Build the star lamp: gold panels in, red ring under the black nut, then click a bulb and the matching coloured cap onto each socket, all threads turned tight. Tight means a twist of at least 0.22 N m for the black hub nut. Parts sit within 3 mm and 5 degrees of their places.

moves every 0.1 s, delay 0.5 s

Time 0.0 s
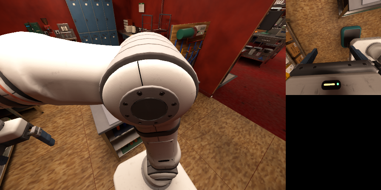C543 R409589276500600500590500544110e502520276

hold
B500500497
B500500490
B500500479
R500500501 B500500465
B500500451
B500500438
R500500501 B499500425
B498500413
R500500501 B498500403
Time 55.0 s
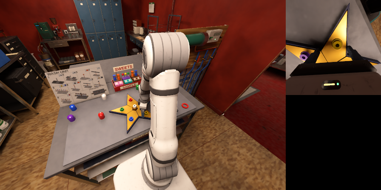C543 R504655367500600500482500402094e513524309

R553495512500496499500
R553497512500496499500
R552498512500496499500
R552500512500496499500
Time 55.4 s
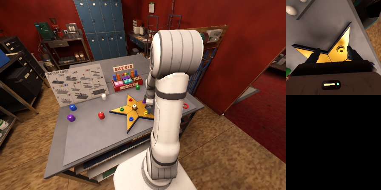C543 R516648370499600500486500401086e518522305

R553501512500496499500
R553502512500496499500
R552503512500496499500
R552505512500496499500
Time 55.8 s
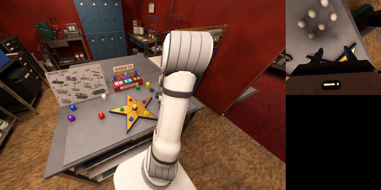C543 R535645375499600500491500400070e525523308

R552507512500496499500
R551510512500495500500
R549513512500496500500
R541516510500497499500
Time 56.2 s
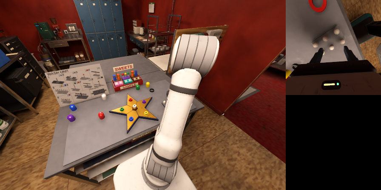C543 R559646380499600500497500400070e533526314

R531517507500497499500
R518516504
R509513502
R503508501
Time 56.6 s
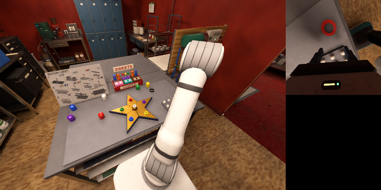C543 R580648385499600500503500400070e544532321

R501503501501499499500
R500501500
hold
hold
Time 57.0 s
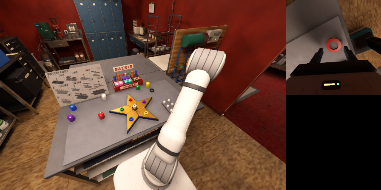C543 R593655388499600500507500400070e552538327

R500500500
hold
hold
R499504499
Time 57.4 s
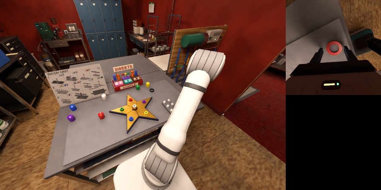C543 R594657388500600500508500400070e553539328

R497508497
R497509497
R499508499500500500491
R500505500
R501504500
R500501500
hold
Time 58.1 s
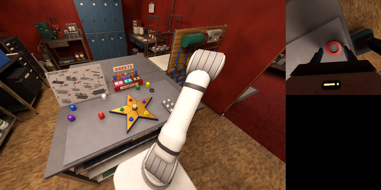C543 R594658388500600500508500400070e553540328

R500500501500500500483
R500500500
hold
hold
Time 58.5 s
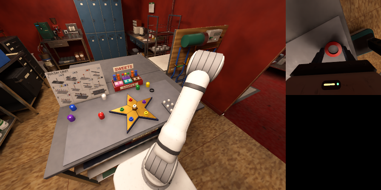C543 R593662387500600500508500400061e554541329

hold
hold
R499492500500499500500
R497483500500498500500
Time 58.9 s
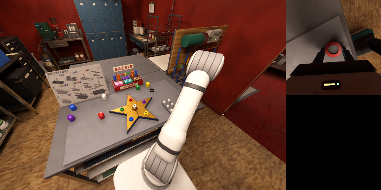C543 R593662387500600500508500400056e554541329

R485473498500495500500
R471469496500491500500
R457472495500488500500
R449478494499488501500
R446484494499488501500
R445487494500488501500
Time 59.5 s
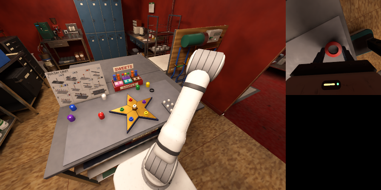C543 R592657387500600500510500400056e553539328

R444489493500488500500
R443491493500488500500
R443493494500487501500
R443495494500487501500
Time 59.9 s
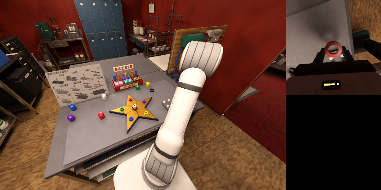C543 R575647385500600500526500403056e542531321

R444496493500488501500
R443497493500488501500
R443497493500488501500
R443499494500488501500
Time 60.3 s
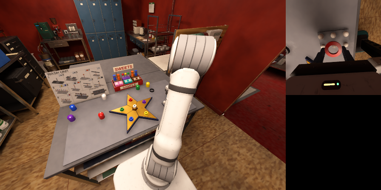C543 R555643383501600500540500408056e531526314

R443500494500488501500
R443501494500487500500
R443501494500487500500
R444503494500488501500
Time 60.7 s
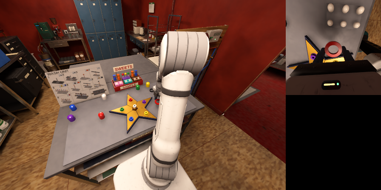C543 R529641380500600500557500418056e523523308

R451504495500490501500
R461504496500492501500
R473504498500494501500
R483504499500496501500
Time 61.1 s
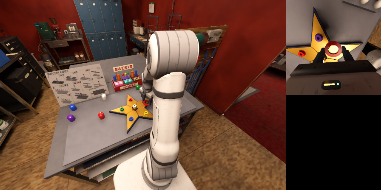C543 R506641377501600501571500429056e516523306

R491504499
R496503499500499500500
hold
R500500500
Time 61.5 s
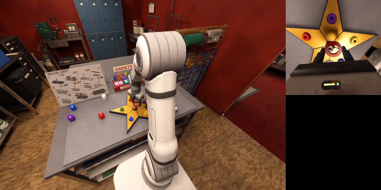C543 R487642375500600501580500440056e510523307

hold
hold
hold
R501504503
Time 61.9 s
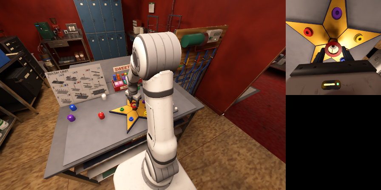C543 R484644375500600501581501442056e508524308

R502508504
R502511504
R501512502
R501514500
R500515500
R500514500
R500513500
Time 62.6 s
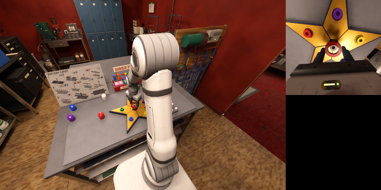C543 R484646376500600500581501442056e507525310

R500510500
R500507500
R500503500
hold
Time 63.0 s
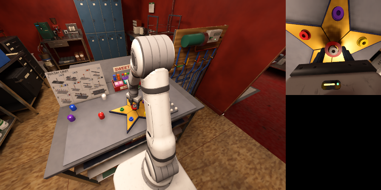C543 R484652376500600500581500442056e506526314

hold
R500500500500500500511
hold
hold
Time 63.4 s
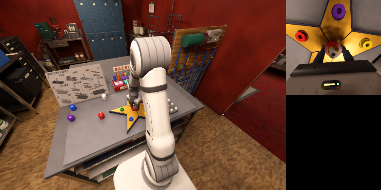C543 R484656376500600501581501442056e505528316

hold
hold
hold
R501490502500497500500
R504481506500493500500
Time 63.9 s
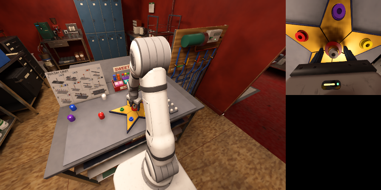C543 R484656376500600501581501442066e505528317

R512480519500483500500
R521488532500473499500
R526495543500466499500
R528498546500463500500
R529500546500462500500
R530502546500462499500
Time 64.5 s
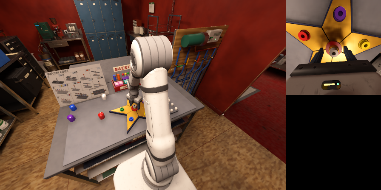C543 R485652377500600501584501446067e506527315

R529503546500462499500
R529504546501462500500
R529505546501462500500
R529506546501462499500
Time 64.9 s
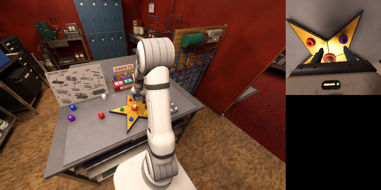C543 R494649393500600500599501486067e509530322

R528507546500462499500
R528508545500463499500
R524508539501468500500
R519508530501474500493
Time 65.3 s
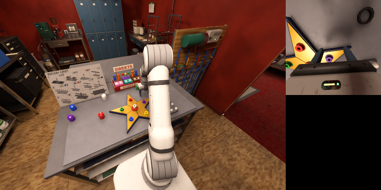C543 R506650411499600500592501538067e513537335

R513507520501482500500
R509506513500488500500
R504504507500493500500
R502502503
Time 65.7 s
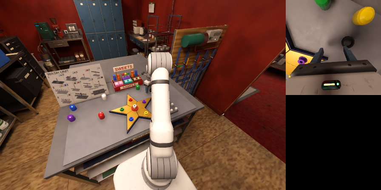C543 R518653430500600499560501580067e518549348

R500501501501499499500
R500500500
hold
hold
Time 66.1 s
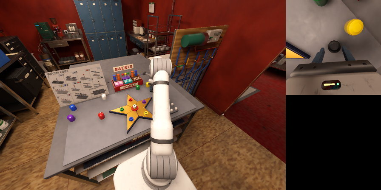C543 R524656439499600500535501594060e521557355

hold
R500502499500494500500
R500504498500488500500
R500506498500485500500
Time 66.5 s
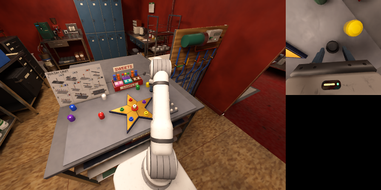C543 R525657440500600500532500595060e521557356

R499505499500487500500
R499506499500492500500
R500507499500496500491
R500506499
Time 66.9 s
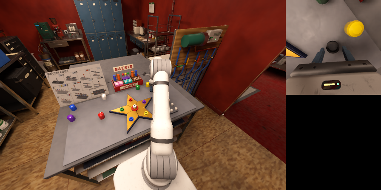C543 R525657440500600500530500595060e521557356

R500504500
hold
hold
R500499500500501500485
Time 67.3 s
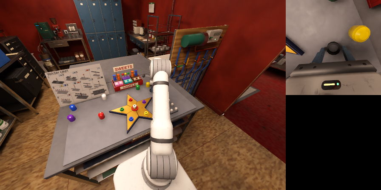C543 R524659440500600500513500599060e521558356

hold
R500500500500500500500
hold
hold
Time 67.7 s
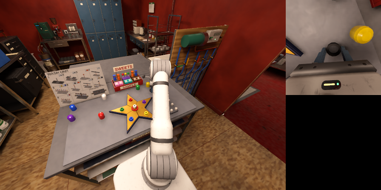C543 R524661440500600500512500599051e521559357

hold
R500492499500498500500
R499483497500493500500
R492473488500484500500
R484469476500474500500
R477471465500468500500
R474477458500466500500
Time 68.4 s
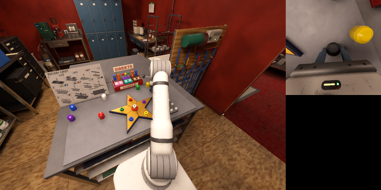C543 R524661440500600500512500599047e521559357

R472483455499465500500
R470486454499465500500
R469489454499465500500
R470492454500465500500
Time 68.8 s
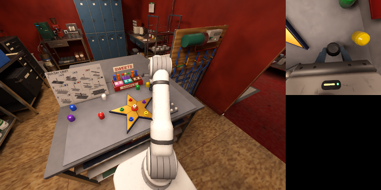C543 R521652435500600500491500600047e519551351

R470494454500465500500
R470496453499465500500
R469497453499464500500
R470499455499465501500
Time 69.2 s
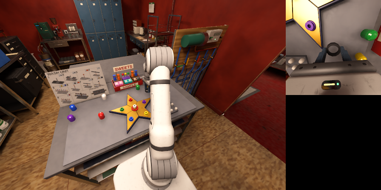C543 R510644418500600500445500584047e515538337

R474501460500470501500
R480503468500476500500
R486504478500483500500
R491504486499489500500
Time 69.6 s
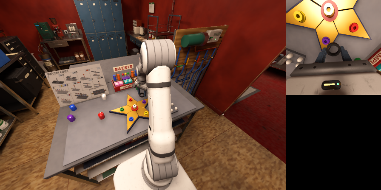C543 R498641399500600500412500547047e510530323

R495503493499494501500
R498502497
R499501500500499500500
R500501500
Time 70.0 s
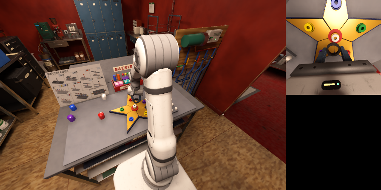C543 R487642383500600501400500506047e508525312

hold
hold
hold
R501504495
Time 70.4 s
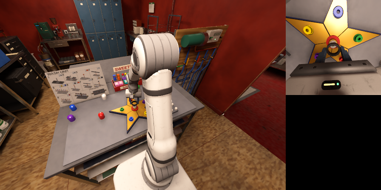C543 R484643379500600500400500495047e507525310

R501508491501500500500
R501511492
R500512497
R500513500
R500513500
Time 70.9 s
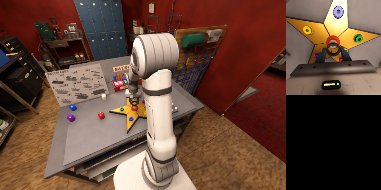C543 R484643379500600500400500495047e507525311

R500510500
R500508500
hold
hold
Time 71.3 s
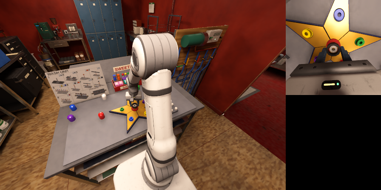C543 R484647376500600501400500495047e507525311

R500503500500512500500
R500503500500526501500
R500503500500542501500
R500503500500551501500
